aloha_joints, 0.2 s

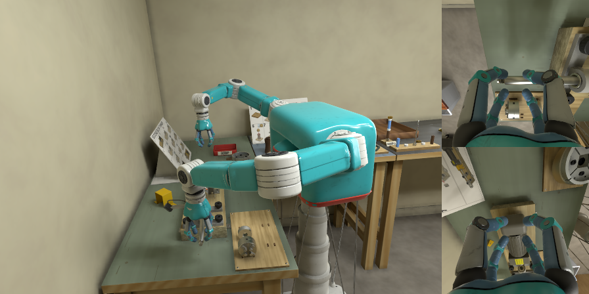R joints 95 84 -82 114 -72 87 110, 404 -335 201, -1 0 -100, -49 87 0, 38, tips 0 -26 123, 26 0 123, 0 26 123, -26 0 123. L joints 90 54 -89 94 -82 76 3, 493 219 88, 0 0 -100, 60 -80 0, 38, tips 0 25 123, 25 0 123, 0 -26 123, -26 0 123. Torso joints 457. Base. Camera 501 958 634, -12 -93 -33, -98 16 -8
[1.562, 0.948, -1.549, 1.642, -1.427, 1.329, 0.051, 0.30, 0.000, 0.025, 0.123, 0.025, 0.000, 0.123, 0.000, -0.026, 0.123, -0.026, 0.000, 0.123, 1.660, 1.468, -1.438, 1.996, -1.260, 1.514, 1.916, 0.30, 0.000, -0.026, 0.123, 0.026, 0.000, 0.123, 0.000, 0.026, 0.123, -0.026, 0.000, 0.123, 0.457, 0.000, 0.000, 0.000]

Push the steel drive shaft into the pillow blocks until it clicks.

[1.525, 1.021, -1.551, 1.632, -1.435, 1.318, -0.038, 0.30, 0.000, 0.025, 0.123, 0.026, 0.000, 0.123, 0.000, -0.026, 0.123, -0.026, 0.000, 0.123, 1.660, 1.468, -1.438, 1.996, -1.260, 1.514, 1.916, 0.30, 0.000, -0.026, 0.123, 0.026, 0.000, 0.123, 0.000, 0.026, 0.123, -0.026, 0.000, 0.123, 0.457, 0.000, 0.000, 0.000]
